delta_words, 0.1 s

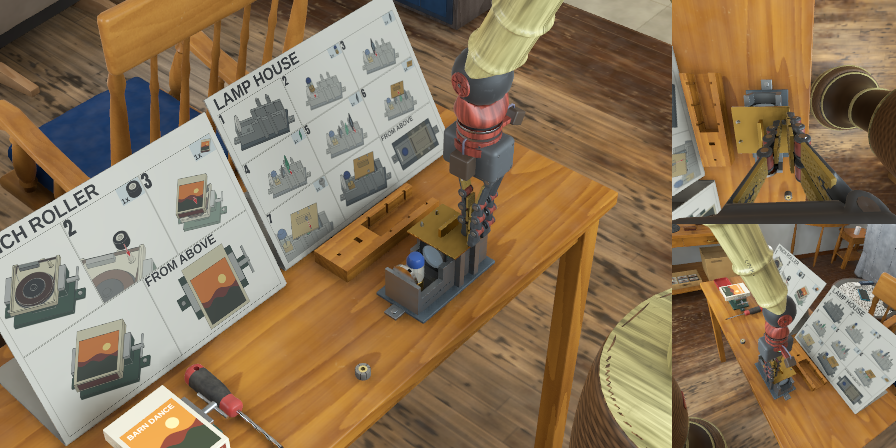R 165 1099 1215, 0 100 1, 74 0 -67, 7. Base. Camera 1206, -3 67 75, 100 4 0

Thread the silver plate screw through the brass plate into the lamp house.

R left 2 down 3 away 3 cw 31 tipleft 1 close 7 B500500500
